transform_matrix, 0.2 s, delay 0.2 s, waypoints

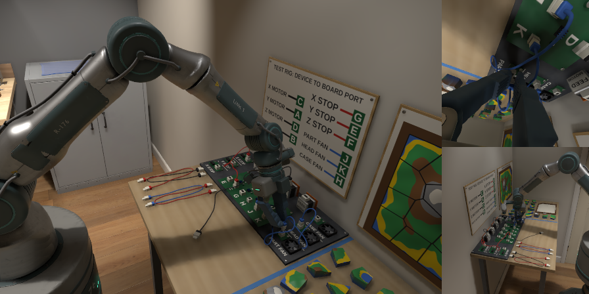R 673 94 53, 26 -29 -92, 80 60 4, 9. Base. Camera 431 -500 628, 9 87 -49, 100 -8 5
matrix: -0.538 0.803 0.257 0.673 0.749 0.595 -0.291 0.094 -0.386 0.036 -0.922 0.053; gripper: 0.009
base: 0.000 0.000 0.000

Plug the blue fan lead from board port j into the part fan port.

matrix: -0.542 0.799 0.258 0.672 0.747 0.600 -0.287 0.094 -0.384 0.037 -0.922 0.047; gripper: 0.000
base: 0.000 0.000 0.001
